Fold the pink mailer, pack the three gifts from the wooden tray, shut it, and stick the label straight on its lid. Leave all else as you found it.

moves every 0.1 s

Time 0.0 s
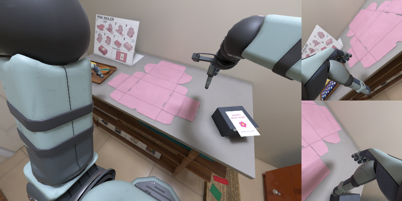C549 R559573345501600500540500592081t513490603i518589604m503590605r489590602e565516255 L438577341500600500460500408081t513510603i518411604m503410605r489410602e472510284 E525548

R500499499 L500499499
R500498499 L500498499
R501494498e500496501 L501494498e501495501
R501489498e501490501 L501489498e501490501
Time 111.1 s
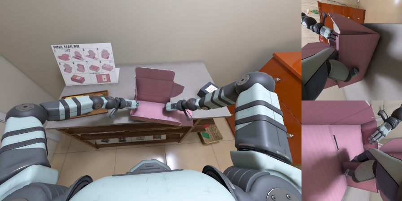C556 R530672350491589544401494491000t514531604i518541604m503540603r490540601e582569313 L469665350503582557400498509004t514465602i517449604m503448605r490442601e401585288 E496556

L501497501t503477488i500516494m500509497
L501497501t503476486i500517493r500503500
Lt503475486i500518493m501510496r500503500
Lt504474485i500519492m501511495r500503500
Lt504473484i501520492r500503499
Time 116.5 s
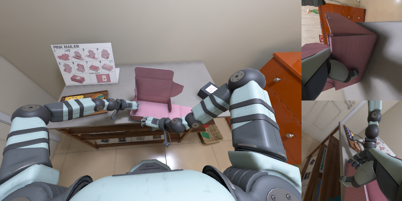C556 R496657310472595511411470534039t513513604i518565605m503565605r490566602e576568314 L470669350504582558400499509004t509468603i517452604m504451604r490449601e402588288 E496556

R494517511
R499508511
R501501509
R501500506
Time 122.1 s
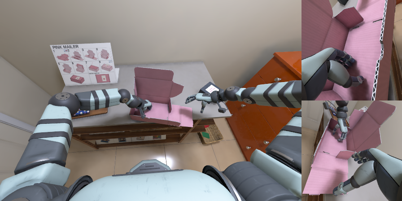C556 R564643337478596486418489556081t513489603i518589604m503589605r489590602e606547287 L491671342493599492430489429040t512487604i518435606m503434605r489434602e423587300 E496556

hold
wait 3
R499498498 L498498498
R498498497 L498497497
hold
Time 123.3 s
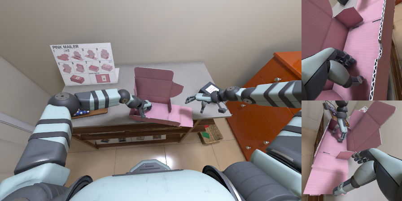C556 R563643337478596486418489556081t513489603i518589604m503589605r489590602e606547287 L491672342493599492430489429040t512487604i518435606m503434605r489434602e423587300 E496556

L499507498
L499507499
L499509498
L498510498i500498500
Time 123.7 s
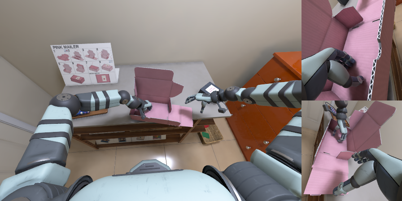C556 R563643337478596486418489556081t513489603i518589604m503589605r489590602e606547288 L492673343494600494430491429038t512487604i517437605m503436605r489434602e423588300 E496556

L497512497
L497512497i501495501m500497501
Lm500496501
Li501493502m500495502
Li501492502m500494502
Li500491502m499493502
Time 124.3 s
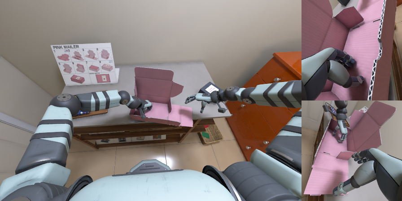C556 R563643338478596486418489556081t513489603i518589604m503589605r489590602e606547289 L492673344495600494430492429036t512487604i518439604m504437604r489434602e423589301 E496556

R499499503 L496512496i500490502
R500498509497502500500 L497513496i500489502m499492502
R500496519494505501500
R500495531490508502500 Li501488501m500493502
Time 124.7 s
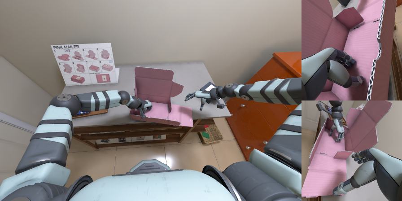C556 R563642343476595482421492560081t513489603i518589604m503589605r489590602e605548291 L492673344495600495430493429038t512487604i517438605m503435605r489434602e423589301 E496556

R498494540488509503500 Li501487501m500493502
R491495542488509503500 Li501486501
R483496532491507502500 Lm500493502
R478500509498501500500 Li501485501m500492502
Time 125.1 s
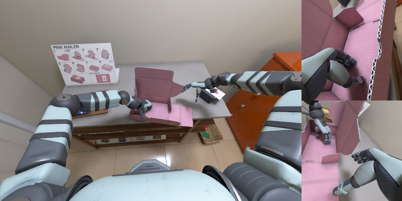C556 R559640356471591471428499569081t513489603i518589604m503589605r489590602e599554299 L492673344495600495430493429038t512487604i517438605m503435605r489434602e423589301 E496556

R479502489505495500500 Li501484500
R487504477510490500500 L497513496i501483500
R495504476512487500500 Li501483500
R496507479512485501500i501500500 L498512497i501483500
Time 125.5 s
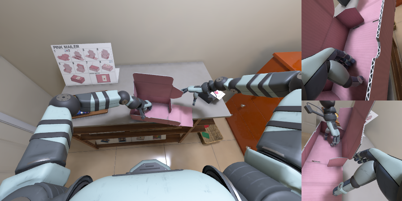C556 R554642348475595480418490557081t513489603i516590604m503589605r489590602e600551298 L492673344495600495430493429039t512487604i518437605m503434605r489434602e423589301 E496556

R492507484510484501500 Li501483500m500493502
R487506488509484499500i503499501 Li501482500
R480502489509484497500i503498501
R470495490509487497500i504499501 Li501482500
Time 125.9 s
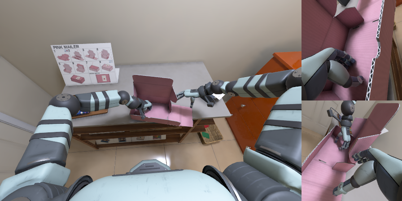C556 R548643343480597488408485536081t512489603i516588604m503589605r489590602e597550299 L492673343495600494430492429039t512487604i518436605m504434605r489434602e423588301 E496556

R464487493509493498500e487484502 Li501481499
R464481501509502499500
R468480510508510501500 Li501481499
R473484519507514502500i499502499m501503499
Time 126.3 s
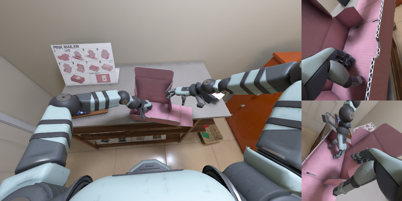C556 R535637344480598499409482538081t513489603i519587605m503587606r490589603e593543299 L492673344495600495430492429042t512487604i518432605m503433605r489434602e423588301 E496556

R479491523506516502500m500503499
R483497524505516502500m500502500r500503499 Li500487500m500494503
R488501522504513502500i499503499m500500501r500504498
R493503517502509502500r499505498 Li500489501m500495503
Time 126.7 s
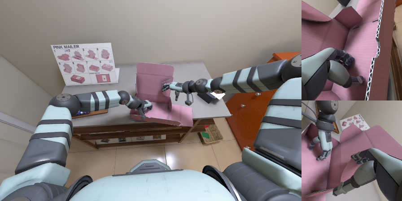C556 R527635354478597512421475555081t513489603i518587605m503590605r491587603e590543301 L492672344495600495430493429043t512487604i518429605m503434605r489434602e423588301 E496556

R496503511501505502500m500499500r499506498 Li500491500
Rr498506499 Li500492500
Lt500500501i500493500
R501500501r498504499 Li500493500
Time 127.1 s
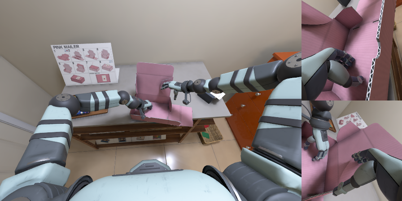C556 R526635356477596513422474558081t513489603i518589604m504589605r490591602e589545302 L492672344495600495430493429042t512487604i518430606m503435606r489434602e423588301 E496556

Li500494500
Li500495500m500494501
R500500501500501500500 Li500496500
Li500497500m500493501
hold
Rr498502499 Li499498500
Li499499500
hold
Rr498501500 L497514496i499500500m500493501
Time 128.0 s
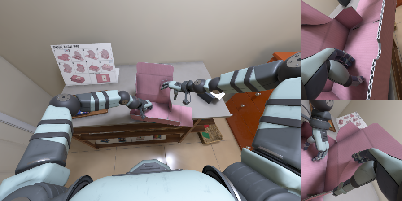C556 R526635355477596513423474558081t513489603i517589604m504589605r490591601e589544302 L492672344495600495430493429042t512487605i518431605m503435605r489434602e423588301 E496556

R501500499500499500500
R504500496499497499500 Li500501500m500492501
R507500490498493499500
R511499482497488498500r499500500 Li500502501
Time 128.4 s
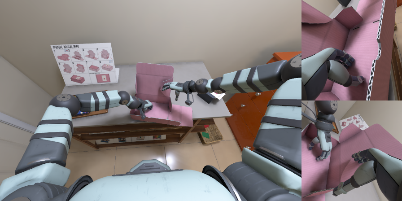C556 R528635352477597510418476553081t512489603i517589604m504590605r489592602e590544301 L492673344496600495430493429041t512487605i517432605m503435605r489434602e423589300 E496556

R516501476496485497500
R522506472495484497500r500499500 Li500503501
R526511470494485498500 L495514496
R527514468494490498500
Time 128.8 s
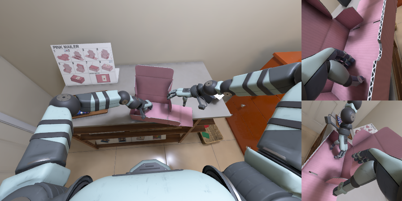C556 R537637342480598500409481537081t513489603i517589604m504590605r488591602e594542297 L492673344496600495430494429042t512487605i517433605m503433605r489434602e423589300 E496556

R526516465495496497500r501499500 Li501503501
R522515461496503496500 Lm500495502
R520513459498508496500e518496480
R518512458499510496500e520498478 Li500503500
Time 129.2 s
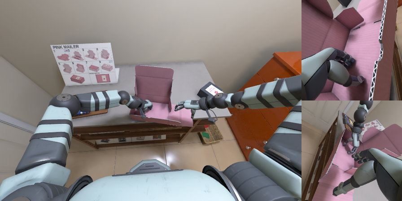C556 R547643326484599495409487539081t513489603i517589604m504590605r489590602e600541291 L492672344496600495430494429041t512487605i518434606m504433605r489434602e423589300 E496556

R515514458499510496500 Lm500496502
R508518458501511496500
R500523460504511496500
R493529464505511495500 L494515494m500496502
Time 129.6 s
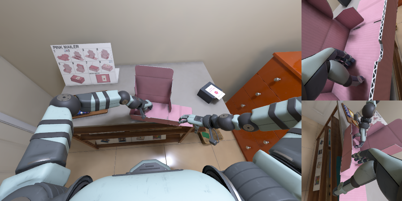C556 R552652307490599501416491554081t513489603i517589604m504590605r489590602e608545285 L492673344496600495430494429041t512487605i518434605m504433605r489434602e423589301 E496556

R491534473504510496500 Lm500497502
R493541488503506497500
R497539506 Li500503500
R501525527
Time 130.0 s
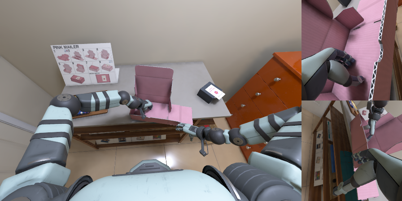C556 R550668305493600506420491560081t513489603i517589604m504590605r489590602e613564287 L492673344495600496430494429041t512487605i518434605m503434605r489434602e423589301 E496556

R501511541500499500500
R495503547500497500500 Lm499497502
R487501544498493500500
R482500537496488501500
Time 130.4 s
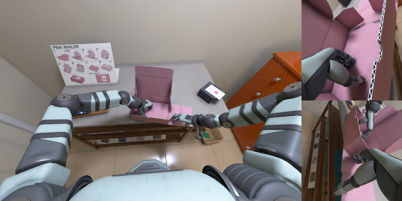C556 R547670323493600503416492554081t513489603i517589604m504589605r490590602e604563297 L492673344496600496430494429040t512487605i517435605m503434605r489434602e423589301 E496556

R478499530495484502500
R477498521494483503500 Lm500498502
R476499512493483503500m499502500
R473499504493486503500m500501500
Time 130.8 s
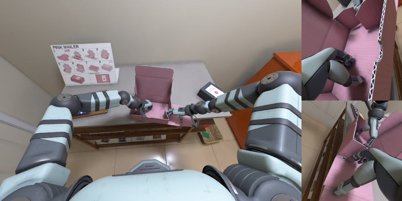C556 R537669330490599492406493533081t513489603i517587605m503590605r489590602e592563305 L492673344496600496430494429040t512487605i518435605m503434605r489434602e423589300 E496556

R473499498494489502500
R479499495495493501500i501503499
R487500496
R494500497499499501500 Li500502500
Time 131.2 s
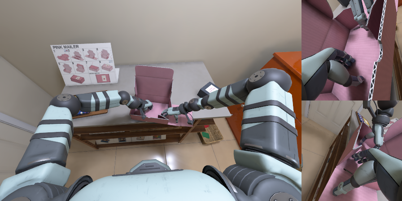C556 R530669328489598485404493526081t513489603i517589604m503590605r489590602e586564309 L493673344496600496430494429040t512487605i518435605m503434605r489434602e423589300 E496556

hold
hold
Li500501500
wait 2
R499500501i501501500
hold
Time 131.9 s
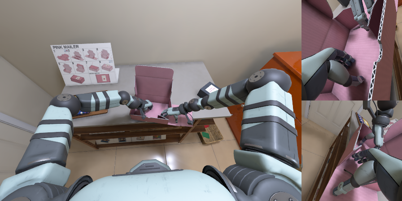C556 R530669328489598485404493526081t513489603i518590604m503590605r489590602e586564309 L493673344496600496430494429040t512487605i518435605m503434605r489434602e423589300 E496556

hold
Li500501501m500499502
hold
R501500500i501501500
R505500501501502499500
R512500503503505498500
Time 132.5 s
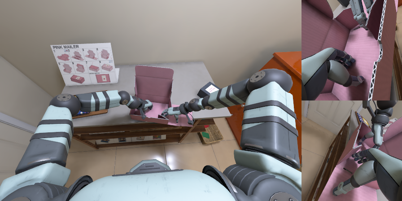C556 R531669328489598486404493527081t513489603i518590604m504590605r489590602e587564309 L493673344496600496430494429040t512487605i518435606m503434605r489434602e423589300 E496556

R521499504505508498500e517498490
R527499502506510498500i500499500e524498485
R528499496507512499500
R524500492506512500500
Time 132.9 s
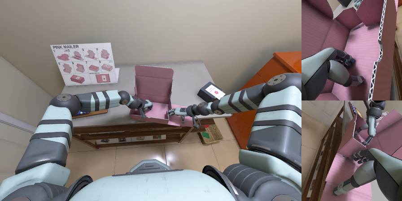C556 R542669329489599497409491541081t513489603i518589604m504590605r489590602e596562303 L492672344496600496430494429040t512487605i518435606m503434605r489434602e423589300 E496556

R518500492505510500500i499500500
R512500494504507499500
R505500497 Li501501500m500500502
R500500499500501500500
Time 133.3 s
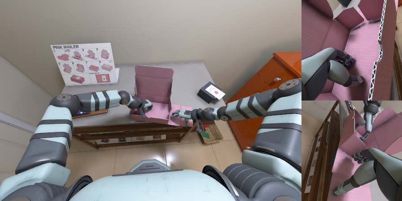C556 R546669327490599502413490548081t513489603i518589604m504590605r489590602e602563299 L492672344496600496430494429040t512487605i518435606m503434605r489434602e423589300 E496556

Li501500500
hold
R501499500501501500500
R503498498502502502500
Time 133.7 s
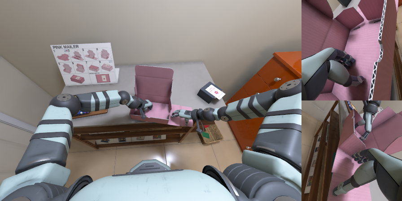C556 R547669327489599502413489548081t513489603i517589604m504590605r489590602e602563299 L492672344496600496430494429040t512487605i518435605m504434605r489434602e423589300 E496556

R508497495504504504500 Lm499500502
R514496492507508507500 Lm499500501
R518495489509510509500 Li500499500
R519495487511511511500
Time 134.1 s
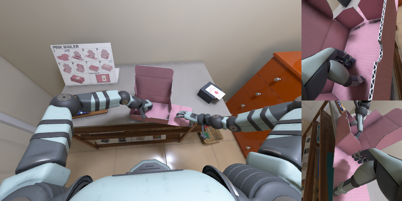C556 R553667324479597514421474556081t513489603i517589604m504590605r489590602e611567290 L492673344495600496430494429040t512487605i518435605m503434605r489434602e423589300 E496556

R516498485512511511500
R512503483512511511500
R507507482512510511500
R506509481512510510500
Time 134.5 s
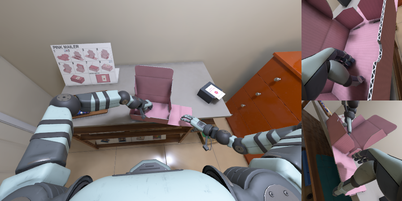C556 R557667319468589532434455560081t513489603i517589604m504590605r489590602e619579278 L492673344496600496430494429041t512487605i517434605m503434605r489434602e423589301 E496556

R506510480512510509500 L493515494
R505510480513510510500
R503510480512510510500 Lm500501502
R501509482510508509500e491543487
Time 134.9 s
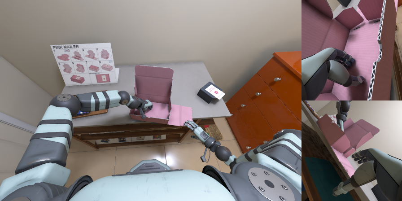C556 R559672311461575553453434559081t513489603i517589604m504590605r489590602e617597276 L492673344496600496430494429041t512487605i517434605m503434605r489434602e423589301 E496556

R501508485509507507500e497534473
R502508487508507506500e501529462
R502515488507506505500e497531461
R501524489506505505500e490535462
